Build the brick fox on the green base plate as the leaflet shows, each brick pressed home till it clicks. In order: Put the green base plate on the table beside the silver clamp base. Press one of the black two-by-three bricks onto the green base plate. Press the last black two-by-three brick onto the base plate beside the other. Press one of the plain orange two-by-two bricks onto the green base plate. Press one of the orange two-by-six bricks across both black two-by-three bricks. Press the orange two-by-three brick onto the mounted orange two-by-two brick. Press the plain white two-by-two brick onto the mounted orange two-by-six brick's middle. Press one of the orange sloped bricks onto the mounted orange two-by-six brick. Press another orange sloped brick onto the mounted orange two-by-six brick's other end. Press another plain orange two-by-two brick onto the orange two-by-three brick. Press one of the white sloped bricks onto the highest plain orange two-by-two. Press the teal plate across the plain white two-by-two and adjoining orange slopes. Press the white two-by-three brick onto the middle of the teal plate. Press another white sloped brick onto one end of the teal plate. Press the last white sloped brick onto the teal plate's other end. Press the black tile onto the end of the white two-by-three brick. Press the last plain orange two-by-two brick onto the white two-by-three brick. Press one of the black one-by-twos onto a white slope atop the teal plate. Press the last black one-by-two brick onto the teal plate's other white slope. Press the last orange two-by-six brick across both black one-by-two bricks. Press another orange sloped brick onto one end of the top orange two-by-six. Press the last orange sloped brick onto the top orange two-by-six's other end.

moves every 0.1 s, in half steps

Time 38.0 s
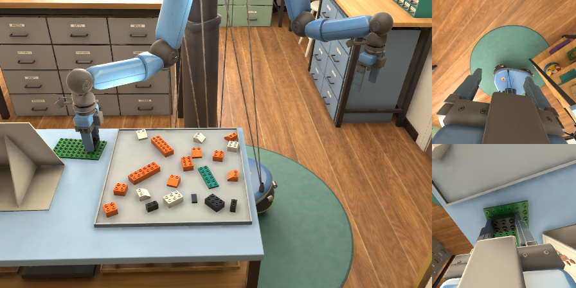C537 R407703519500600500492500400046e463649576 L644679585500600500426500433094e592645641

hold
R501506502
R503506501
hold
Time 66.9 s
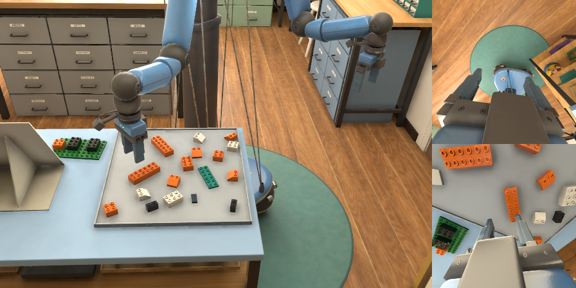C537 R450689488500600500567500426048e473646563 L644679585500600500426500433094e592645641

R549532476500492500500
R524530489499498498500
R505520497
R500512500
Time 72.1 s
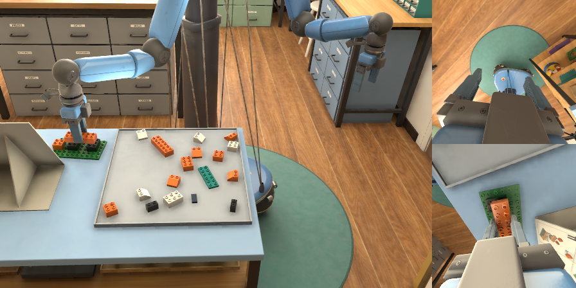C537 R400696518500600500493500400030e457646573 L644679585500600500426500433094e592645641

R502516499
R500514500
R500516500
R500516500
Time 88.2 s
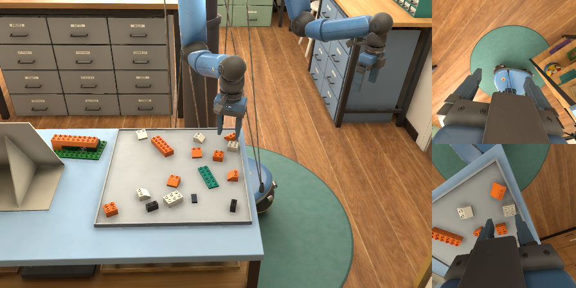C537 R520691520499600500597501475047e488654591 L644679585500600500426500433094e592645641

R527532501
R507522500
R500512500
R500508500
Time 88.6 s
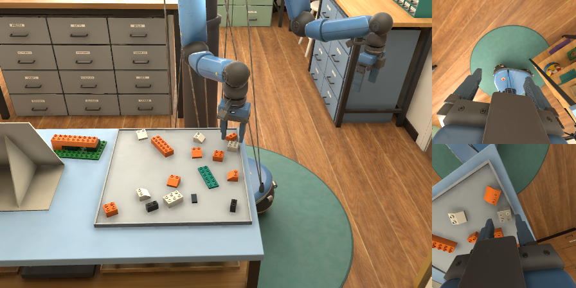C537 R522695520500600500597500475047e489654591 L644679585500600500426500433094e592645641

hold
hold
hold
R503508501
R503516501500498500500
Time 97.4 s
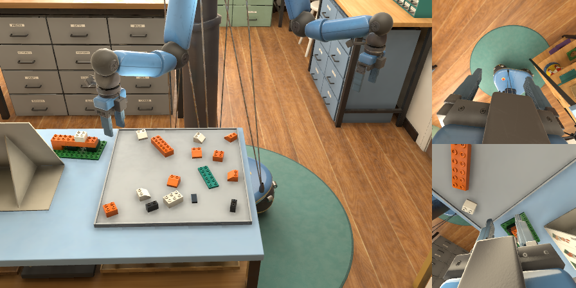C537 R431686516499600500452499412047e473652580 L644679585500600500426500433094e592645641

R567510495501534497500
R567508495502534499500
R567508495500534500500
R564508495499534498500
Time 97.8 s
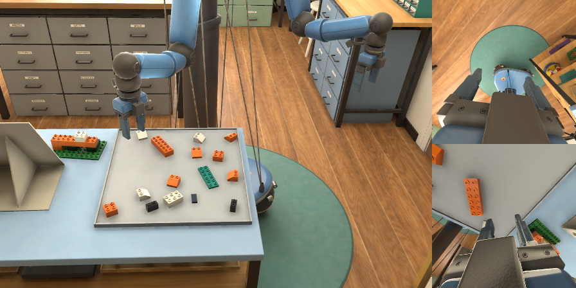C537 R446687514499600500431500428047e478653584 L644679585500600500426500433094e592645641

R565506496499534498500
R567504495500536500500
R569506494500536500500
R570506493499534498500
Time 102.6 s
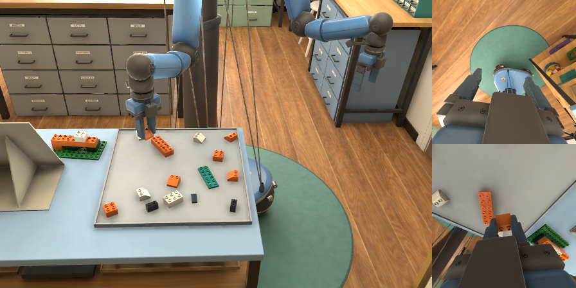C537 R452688514501600500432500427030e480654585 L644679585500600500426500433094e593645641

R439498506501466502500
R437498504500464500500
R437498504500464500500
R436496505498466501500
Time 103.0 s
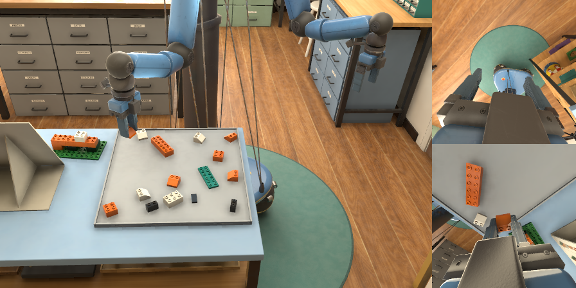C537 R438687515501600500454501411030e475653582 L644679585500600500426500433094e593645641

R433494505498466501500
R429492506501464502500
R424490506501464502500
R421488506500468500500
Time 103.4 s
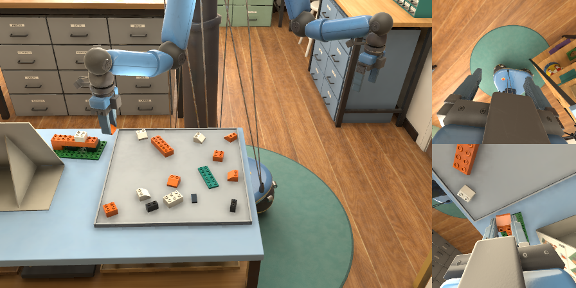C537 R422685516500600500480500402030e468650577 L644679585500600500426500433094e593645641

R423488505500474500500
R439502506499484503500
R459518504
R482520503
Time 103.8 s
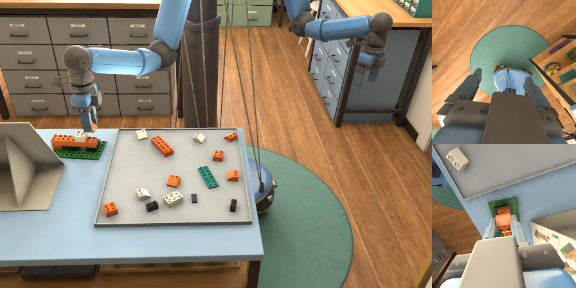C537 R409685517500600500493500400030e461648574 L644679585500600500426500433094e592645641

R497516499500500500500
R502512499
R500508500
hold
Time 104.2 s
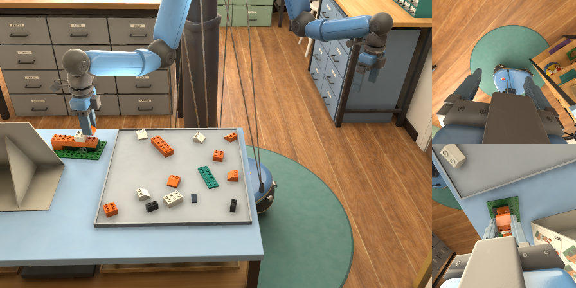C537 R408687517500600500493500400030e461648574 L644679585500600500426500433094e592645641

hold
R500502500
hold
hold
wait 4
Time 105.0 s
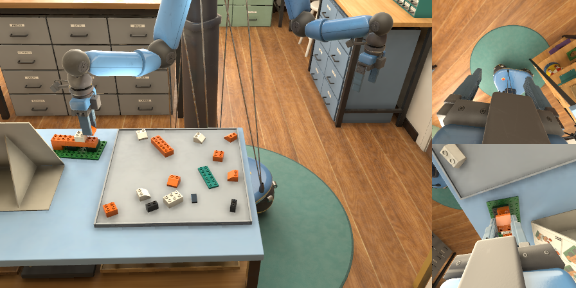C537 R408687517500600500493500400030e461648574 L644679585500600500426500433094e592645641

R500512500
R500520500
R500522500
R500518500
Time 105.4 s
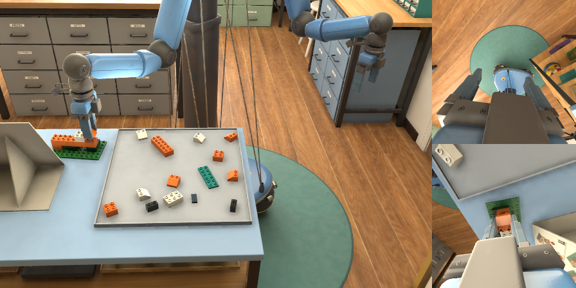C537 R408691517500600500493500400030e462648574 L644679585500600500426500433094e592645641

R498512501
R498510501
R498512501
R498514501
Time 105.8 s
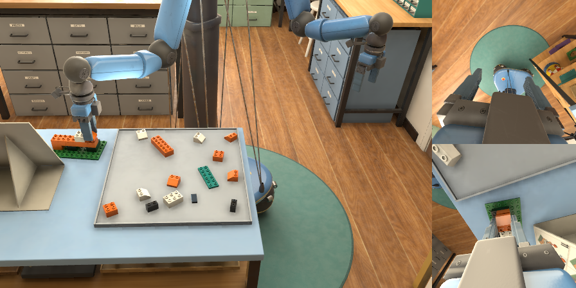C537 R408693517500600500493500400030e462648575 L644679585500600500426500433094e592645641

R499516498
R500518500
R500520500
R500522500
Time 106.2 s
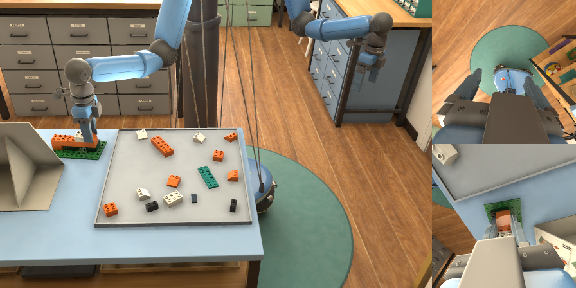C537 R408694517500600500493500400030e462648575 L644679585500600500426500433094e592645641

R500518500
hold
R500512500
R500506500
R500504500
hold
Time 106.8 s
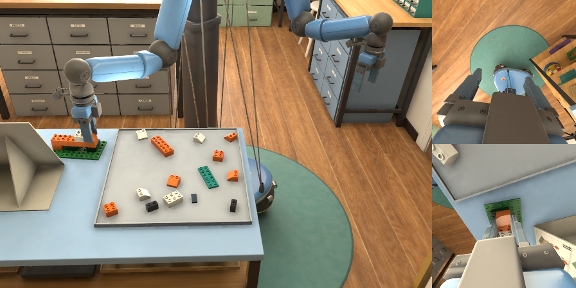C537 R408694517500600500493500400030e462649575 L644679585500600500426500433094e592645641

hold
R500504500500500500510
R500504500500500500509
hold
hold
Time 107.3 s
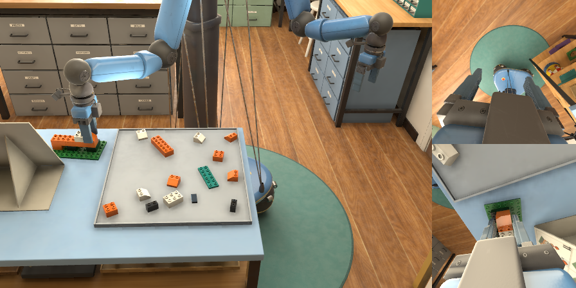C537 R408694517500600500493500400040e462648575 L644679585500600500426500433094e592645641

hold
hold
R500498500
R500484500
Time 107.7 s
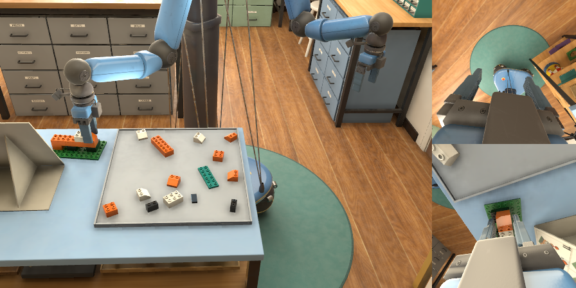C537 R408694517500600500493500400039e462649575 L644679585500600500426500433094e592645641

R502468499500502500508
R515458490500508500500
R534460479500518500500
R559472466500534500500
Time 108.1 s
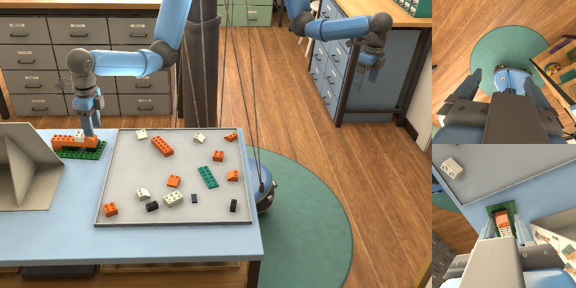C537 R413685514500600500482499402047e463648574 L644679585500600500426500433094e592645641

R577484457502552499500
R584496452502562499500
R581504452500564500500
R576508455499566498500
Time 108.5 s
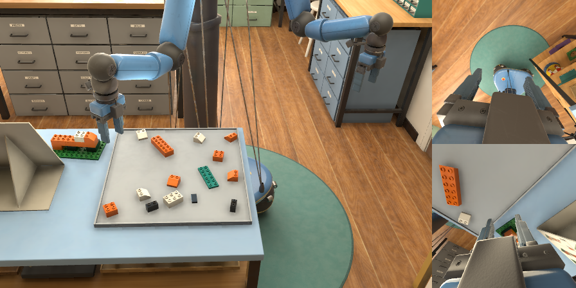C537 R431684504499600500440500420047e468649571 L644679585500600500426500433094e592645641

R573508457499568498500
R571508458499568498500
R571508458500566500500
R573508457500566500500
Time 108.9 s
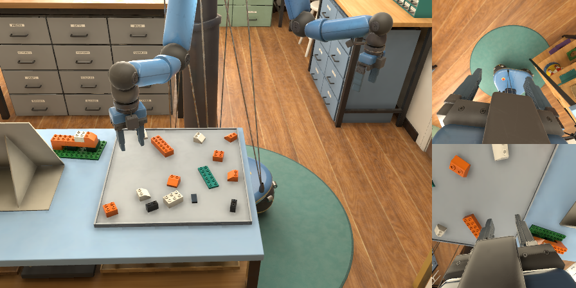C537 R447685494499600501408500460047e473648567 L644679585500600500426500433094e592645641

R574506456499566498500
R577508454499566498500
R581508452500566500500
R582514450500562500500
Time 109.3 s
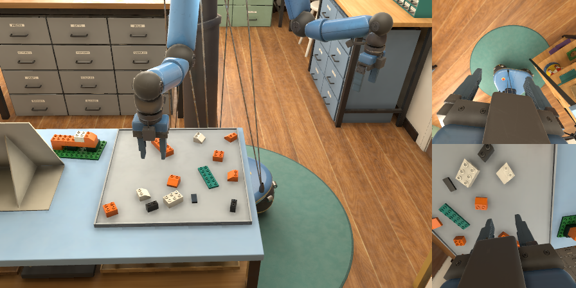C537 R465686484499600501400499509047e478646562 L644679585500600500426500433094e592645641

R579522453499552498500
R563532464499530498500
R540538477499512498500
R518532490
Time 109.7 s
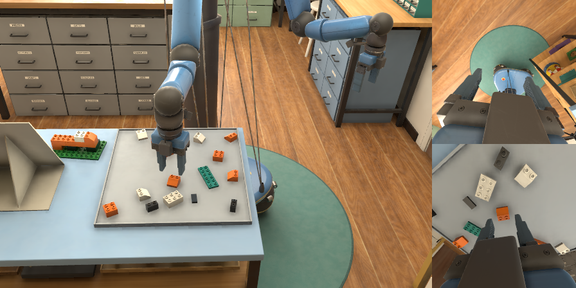C537 R477693477500600501404500529047e482644556 L644680585500600500426500433094e592645641

R505520497
R499510498
R498506501
hold
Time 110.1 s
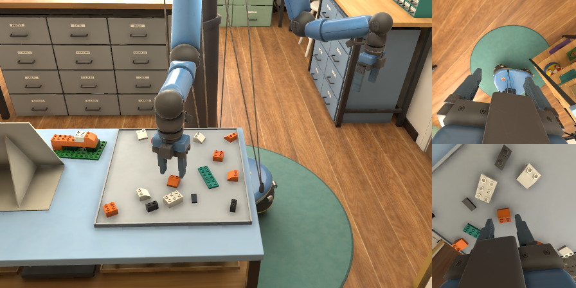C537 R477695477500600500404500529047e482644556 L644679585500600500426500433094e592645641

hold
hold
R498510501
R499518503
R499524503
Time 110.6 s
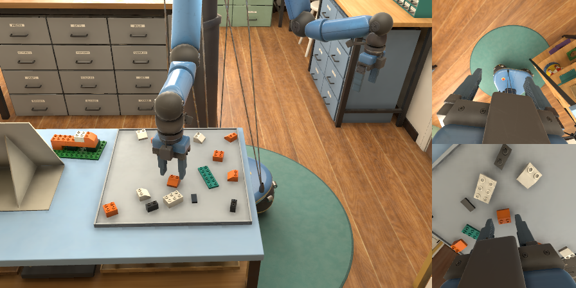C537 R477697477500600500404500529047e482644557 L644679585500600500426500433094e592645641

R500526500
R500528500
R500526500498500501474
R500520500
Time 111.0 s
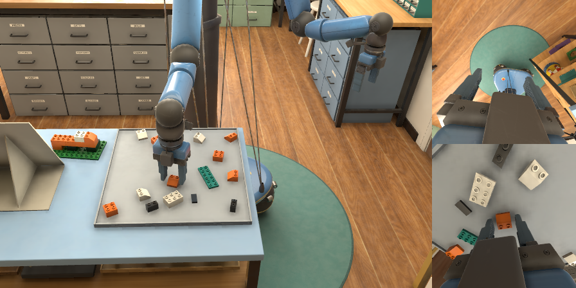C537 R477702477500600500404500529047e482644557 L644679585500600500426500433094e592645641

R500512500
hold
hold
R500502500500500500469
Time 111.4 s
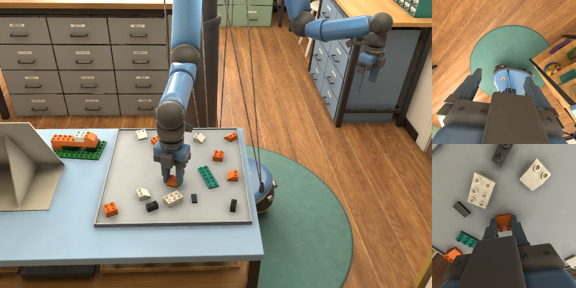C537 R477703477500600500404500529031e482644557 L644679585500600500426500433094e592645641

hold
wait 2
R500482500
R497464502
R487452506500504500500
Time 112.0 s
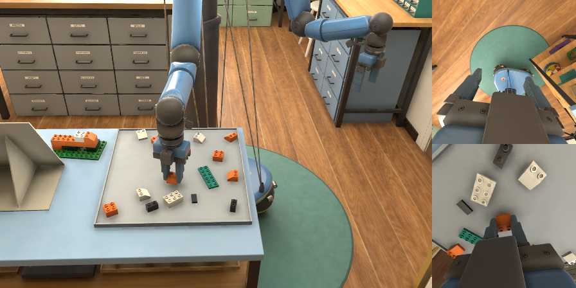C537 R477699477500600499404500529030e482645557 L644679585500600500426500433094e592645641

R473450514502508499500
R448456526502518499500
R427468536500528500500
R421480537501532502500
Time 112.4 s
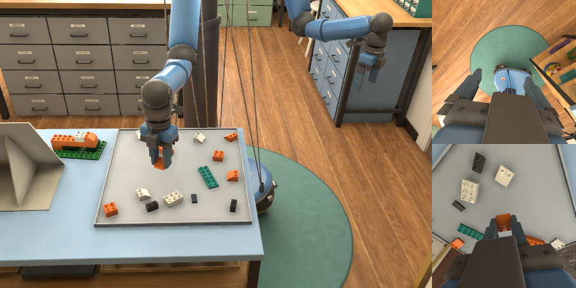C537 R466689482500600499409501541030e479646561 L644679585500600500426500433094e593645641

R423488536501534502500
R429490534500536500500
R432492532500536500500
R434492531501534502500
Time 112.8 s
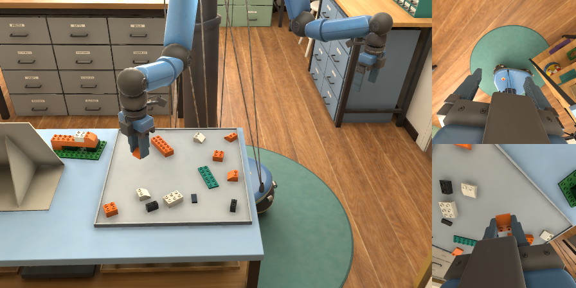C537 R450686490500600499423501564030e474647565 L644679585500600500426500433094e592645641

R437492532501534502500
R438492530500534500500
R438494530500534500500
R437492529500534500500
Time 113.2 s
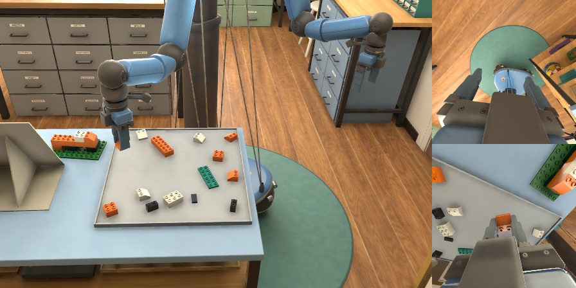C537 R436684497500600500443500582030e470647567 L644679585500600500426500433094e593645641

R437492529500534500500
R438492530501534502500
R437494532501536502500
R434494531500536500500
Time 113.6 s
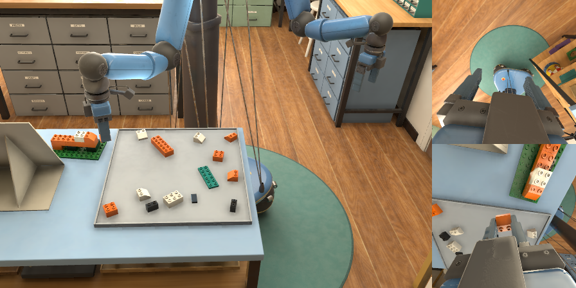C537 R422682504500600500467500594030e465647568 L644679585500600500426500433094e592645641

R432494532500534500500
R429494534500534500500
R426496537500534500500
R418502540501534502500
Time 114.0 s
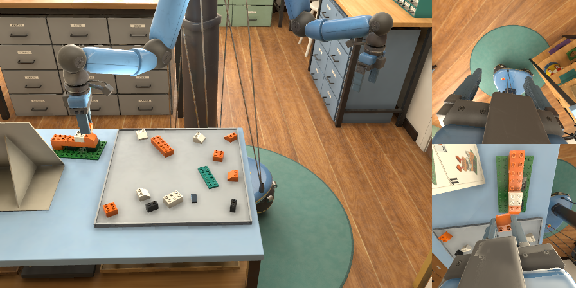C537 R407681511501600499493501600030e458645569 L644679585500600500426500433094e592645641

R416508541501530502500
R433522534500518500500
R456532521
R480528509
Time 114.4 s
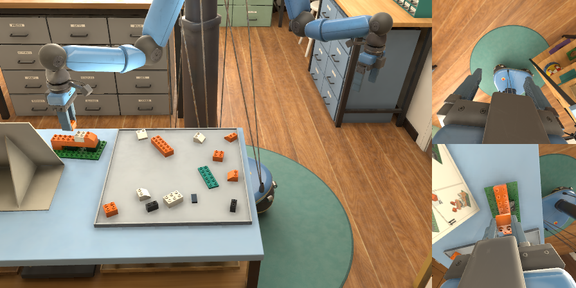C537 R392685518501600500508500600030e451643570 L644679585500600500426500433094e592645641

R494518502
R500512500
R500508500
hold
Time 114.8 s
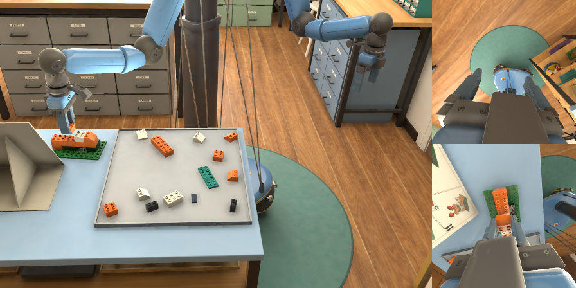C537 R391687519500600500507500600030e451643570 L644679585500600500426500433094e592645641

hold
hold
R503512501
R504520499
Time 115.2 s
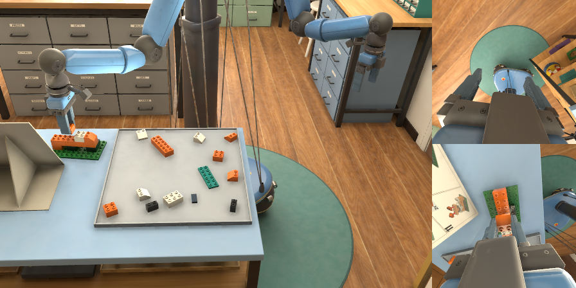C537 R391688519500600500507500600030e451643570 L644679585500600500426500433094e592645641

R503522501
R500518500
R500514500
R502512499
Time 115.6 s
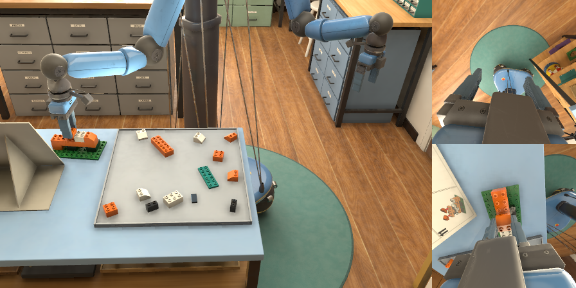C537 R392692519500600500507500600030e452644571 L644679585500600500426500433094e592645641

R502512499
R500512500
R500514500
R500518500
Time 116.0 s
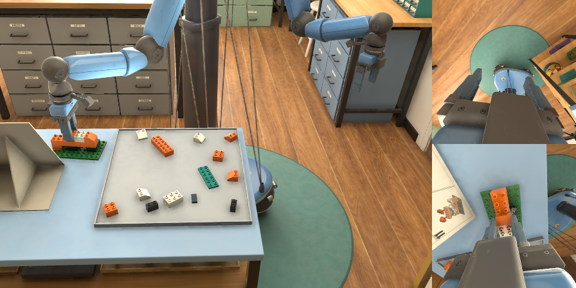C537 R392694518500600500507500600030e452644571 L644679585500600500426500433094e592645641

R500520500
R500522500
hold
hold
R500512500
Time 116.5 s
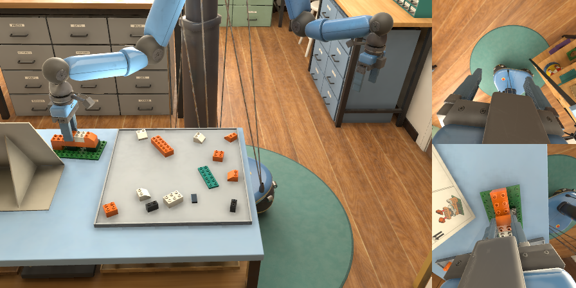C537 R392694518500600500507500600030e452644571 L644680585500600500426500433094e592645641

R500506500
R500504500
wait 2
R500504500500500500510
R500504500500500500509
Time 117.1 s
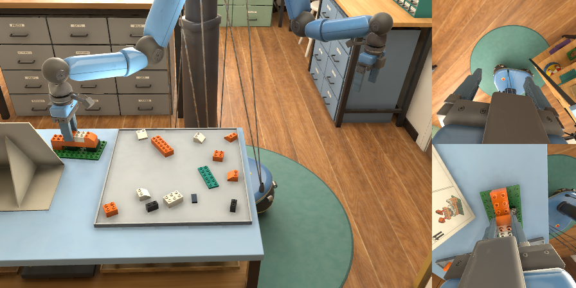C537 R392694518500600500507500600030e452644571 L644679585500600500426500433094e592645641

hold
hold
hold
hold
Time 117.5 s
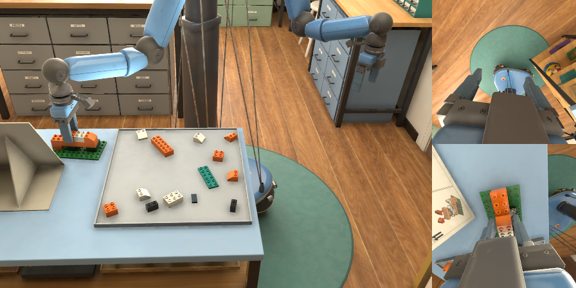C537 R392695518500600500507500600039e452644571 L644679585500600500426500433094e592645641

R498498501
R498482501
R501464497500500500508
R510452483500498500500
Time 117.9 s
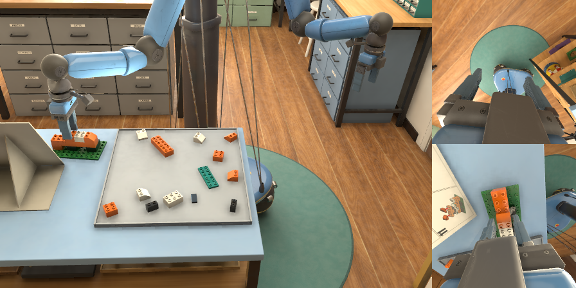C537 R392690518500600500507500600039e452644570 L644679585500600500426500433094e592645641

R522446465500494500500
R536450443502490499500
R547458427502484499500
R551466419500480500500
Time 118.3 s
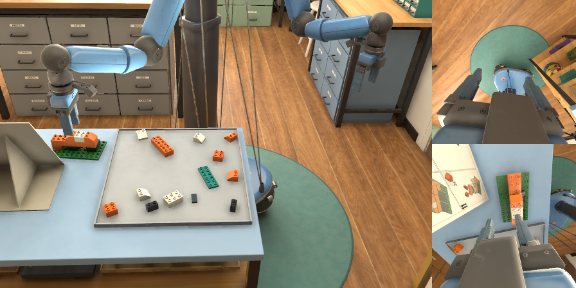C537 R399679507500600500499500600047e452641564 L644679585500600500426500433094e592645641

R551470416500480500500
R552472418499478498500
R552470418499476498500
R551470416500476500500
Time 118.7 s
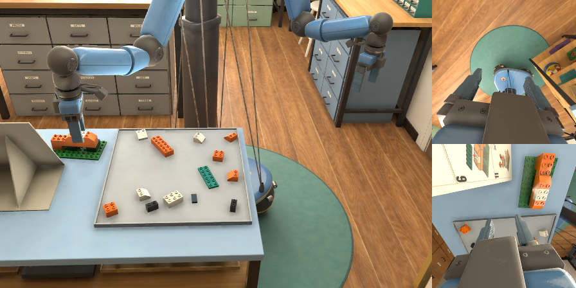C537 R411672488500600500482500598047e454635552 L644679585500600500426500433094e592645641

R551470416500476500500
R551472416499476498500
R551472416499478498500
R552470418498478501500
